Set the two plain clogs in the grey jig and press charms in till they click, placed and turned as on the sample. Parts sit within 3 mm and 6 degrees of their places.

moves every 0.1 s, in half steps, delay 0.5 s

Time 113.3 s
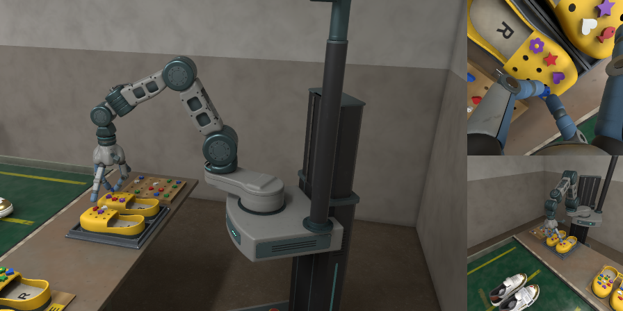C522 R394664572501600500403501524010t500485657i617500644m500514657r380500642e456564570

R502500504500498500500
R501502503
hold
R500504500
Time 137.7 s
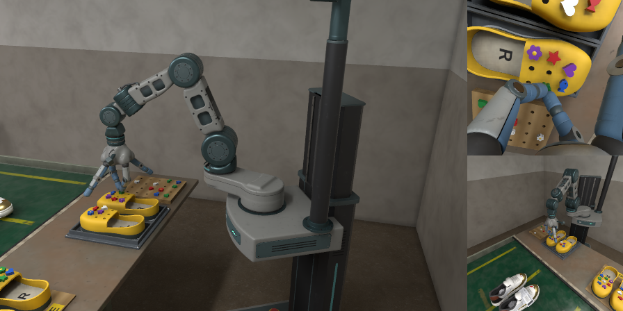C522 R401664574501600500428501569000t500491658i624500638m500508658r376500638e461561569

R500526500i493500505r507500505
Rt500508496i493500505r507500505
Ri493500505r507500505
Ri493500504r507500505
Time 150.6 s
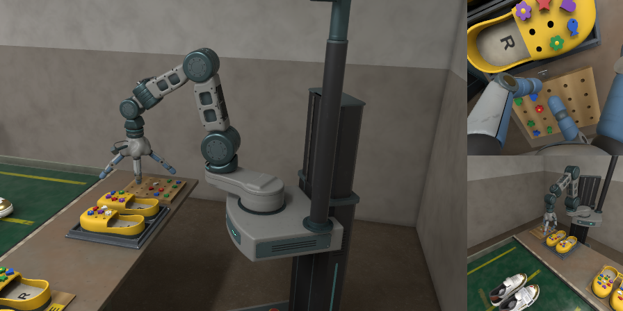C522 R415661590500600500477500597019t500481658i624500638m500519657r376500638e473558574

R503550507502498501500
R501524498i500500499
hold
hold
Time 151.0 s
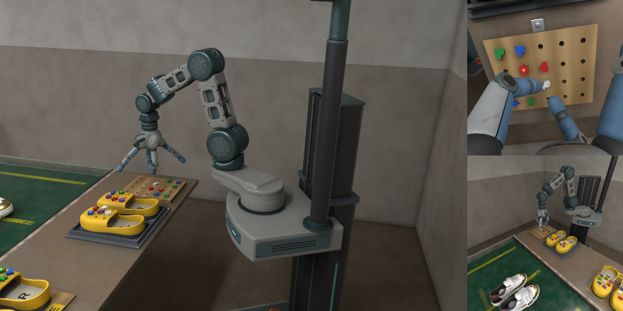C522 R422665613500600499459501591019t500481658i624500638m500519657r376500638e475559585

hold
R501508498
R500514500
R500516500
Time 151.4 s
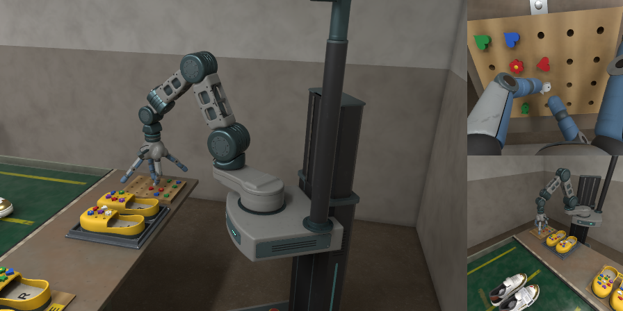C522 R423676616500600500455500589019t500481658i624500639m500519657r376500638e469562590

R498512499
R500508500
hold
Rt500505500m500496500
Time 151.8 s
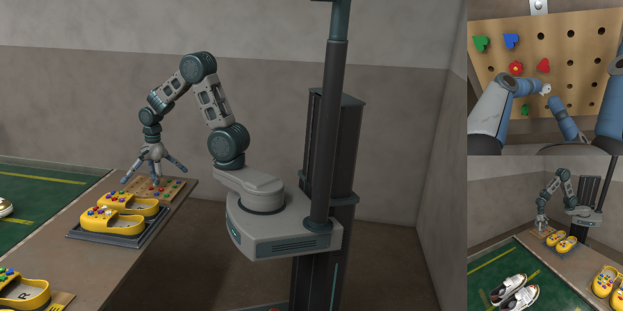C522 R423677616500600500455500589019t500481658i624500638m500519657r376500638e469562590

hold
Rm500496500
Rt500505500m500495500
Rt500505500
Rt500501499i499500501m500498499r501500501
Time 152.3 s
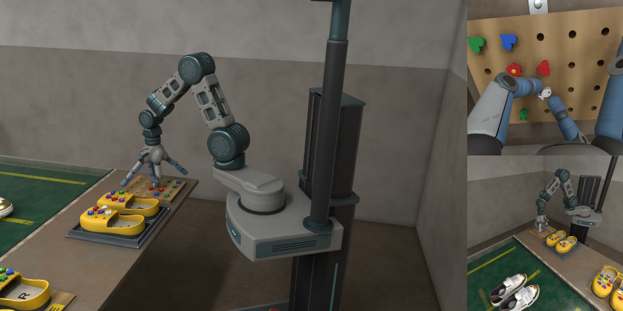C522 R423679616500600500455500589019t500481657i624500638m500519657r376500638e467563591

R500504500i498500502m500498498r502500502
R500502500i497500502
Ri498500502r503500503
Ri498500502r504500503
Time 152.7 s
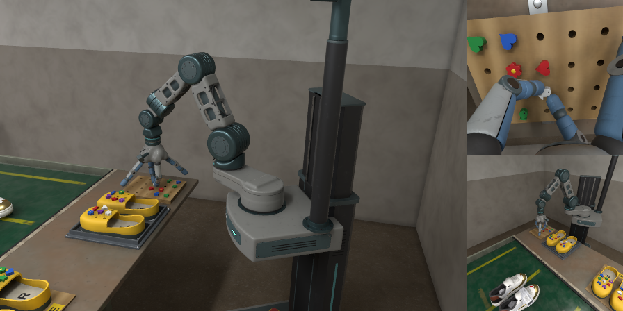C522 R422679616500600500455500589010t500486658i624500638m500516658r376500638e467563591

R500498500i496500503r504500504
Ri498500502
hold
Ri499500501
Ri499500500r498500498
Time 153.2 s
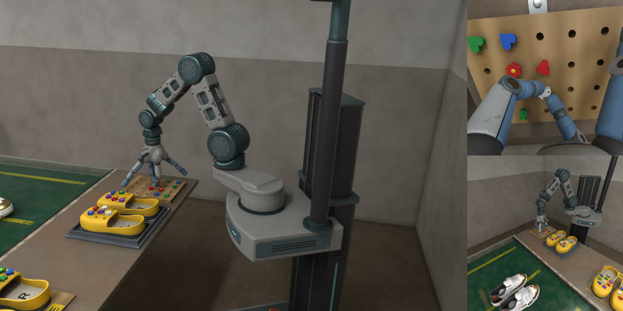C522 R422679616500600500455500589010t500486657i621500641m500515657r379500640e467563591

R500498500i501500499
R500494500i501500499
R500492500i499500501
R500492500
R500490500
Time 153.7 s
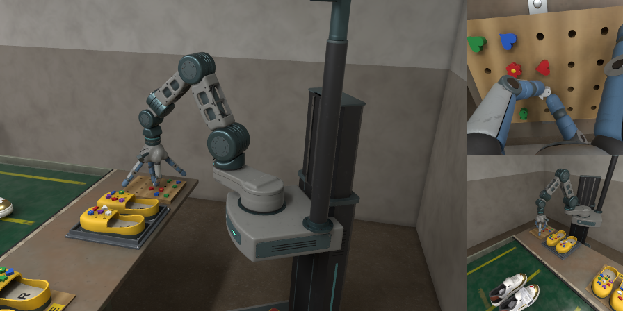C522 R422679616500600500455500589010t500486657i619500643m500515657r382500644e467563591

R500478500
R499462497500498500500e525492495
R495434490500492500500
R489416476500480500500
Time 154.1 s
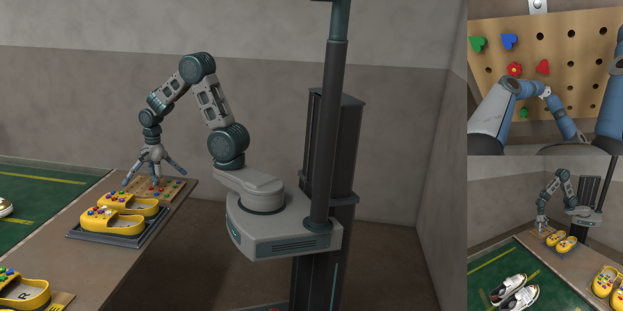C522 R422678616500600500455500589010t500486657i619500643m500515657r380500642e468563590

R471436441498464499500
R455468407498452499500
R444490388500442500500
R445498383500438500500
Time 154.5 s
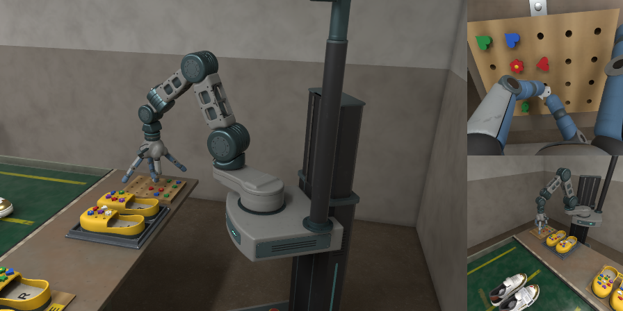C522 R422671615500600500454500589010t500486657i617500644m500515657r380500642e473561588

R445500386500438500500
R446502389500442500500
R450504396500452500500
R458508411498462499500
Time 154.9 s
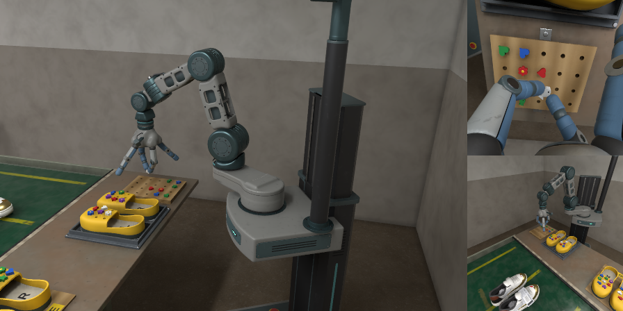C522 R415660601500600500431500573010t500486657i617500644m500515657r380500642e474559580

R474518445498478499500
R489524476499492502500
R499518494
hold
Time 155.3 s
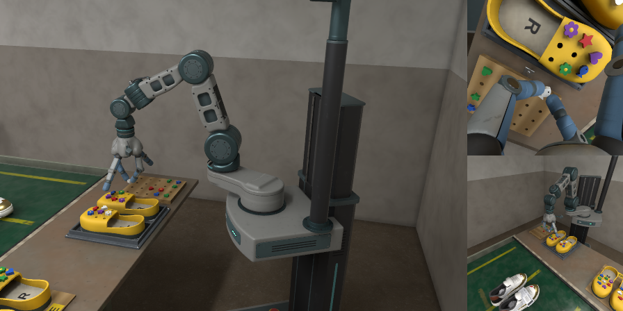C522 R405660580500600500409500541010t500486657i617500644m500515657r380500642e468559573

hold
hold
R501500503
R502502504500502500500
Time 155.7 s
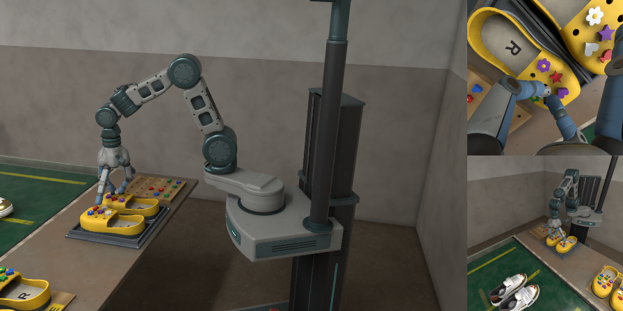C522 R399664567500600500403500523010t500486657i617500644m500515657r380500642e460561568

hold
R502502501
R500504500
R500506500
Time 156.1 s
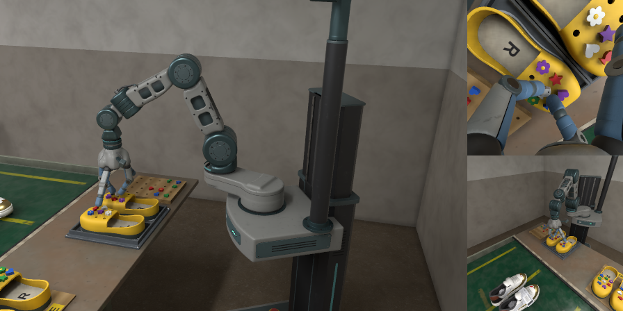C522 R399664567500600500403500523010t500486657i617500644m500515657r380500642e461561568

R500508500
R500506500
Rm500499500
Rt500499500m500501500
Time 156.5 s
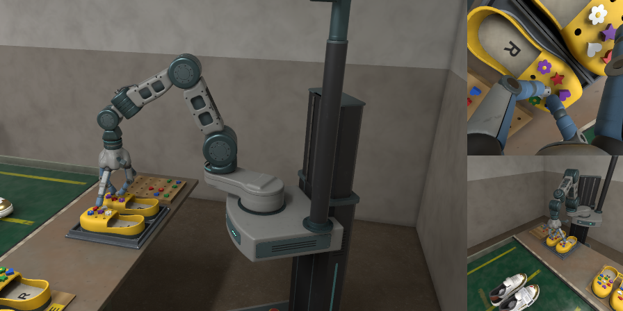C522 R400665568500600500403500524010t500486657i617500644m500515657r380500642e461561568

R501496498t500498500m500502500
R501492498t500499500m500501500
R499490497t500496500i502500499m500503500r499500499
R498488499500498500500i504500497r498500498
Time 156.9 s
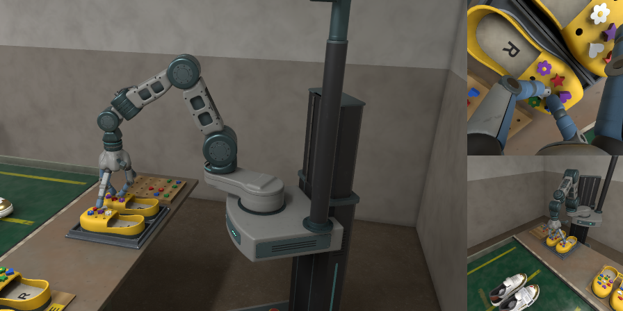C522 R399666568500600500403500524010t500486657i617500644m500515657r380500642e460562568

R498492499t500496500i505500496r497500497
Ri504500496
Ri503500497m500501500r498500498
Ri502500498
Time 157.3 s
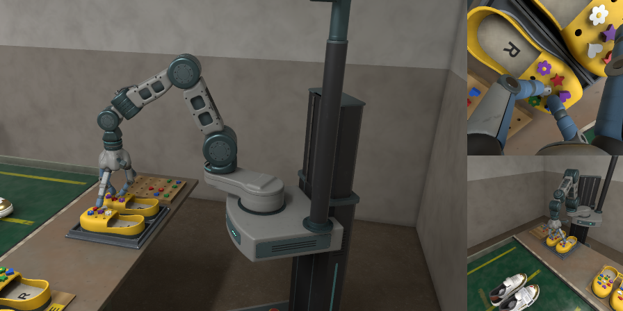C522 R400665568500600500403500524013t500485657i617500644m500516657r380500642e460562568

Rt500504500i502500498m500496500r499500499
hold
Ri501500499m500496500
Rt500504500m500495500
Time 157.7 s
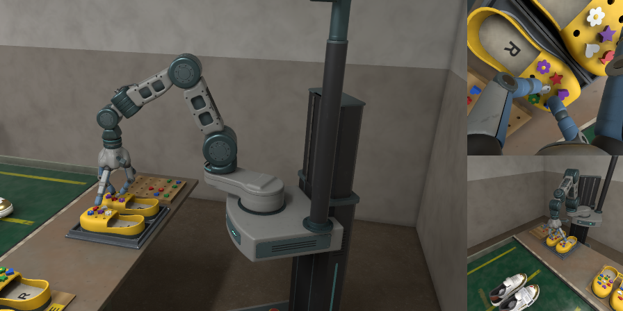C522 R399664567500600500403500523019t500481657i622500640m500519657r377500639e461561568

Rt500504500
Rt500504500m500495500
Rt500504500m500495500
Rt500504500m500495500
Rt500504500m500495500
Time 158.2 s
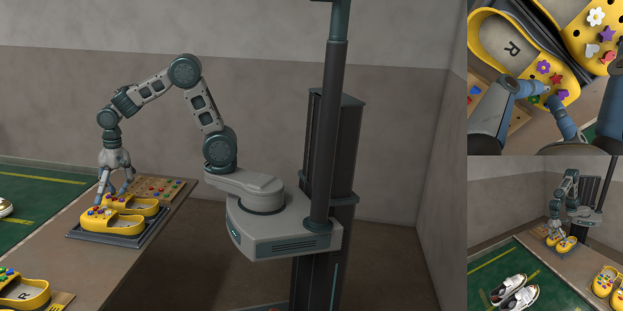C522 R399664567500600500403500523012t500484657i624500638m500515657r376500638e461561568

Rt500504500
Rt500502499i499500501m500496498r501500501
R500504500t500504498i497500503m500494497r504500503
R498508499i495500504m500493497r505500505
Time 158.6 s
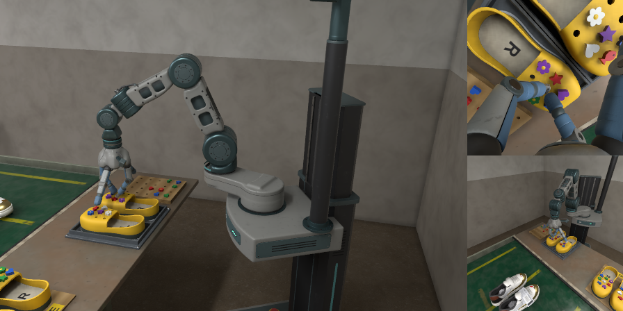C522 R399664567500600500403500523003t500489657i624500638m500511657r376500638e461561568

R498514499i495500504m500494497r506500505
R501518498i496500504r507500505
R503524499i493500505r504500503
R503528499t500505498m500494497r504500503
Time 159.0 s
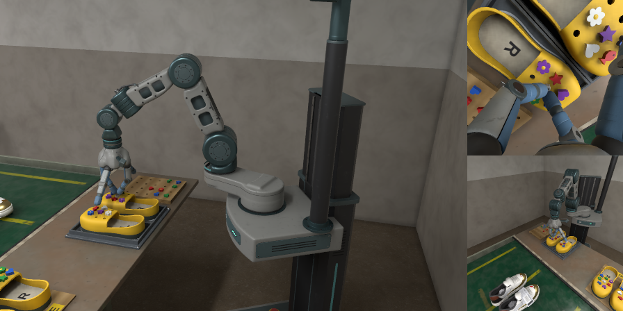C522 R399664567500600500403500523000t500492658i624500638m500508658r376500638e461561568

R503528499t500508496m500490495r506500504
R504528498t500510495i493500505m500489494r507500505
Ri493500505r507500505
Ri493500505r507500504
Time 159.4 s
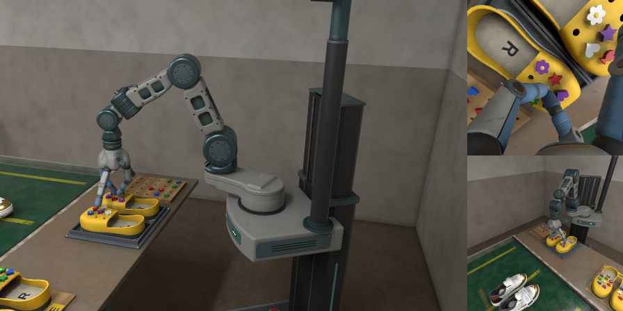C522 R399665567499600500403499523000t500491657i618500643m500506657r384500645e460562568

R504524498i493500504r507500504
R504506498
R505488503t500509496r505500503
R520476527t500504497i504500498m500494496r497500498
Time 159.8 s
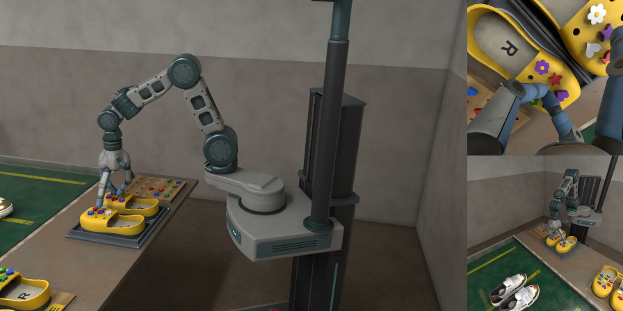C522 R399665567499600500403499523000t500491657i612500647m500505656r389500648e460562568

R537474557500502500500t500495499i514500491m500504499r486500491
R554484585500504500500t500489500i514500490m500512500
R562496600498506499500i513500490m500512501r486500490e553492551
R567500606499506497500i511500491r488500490e552494553
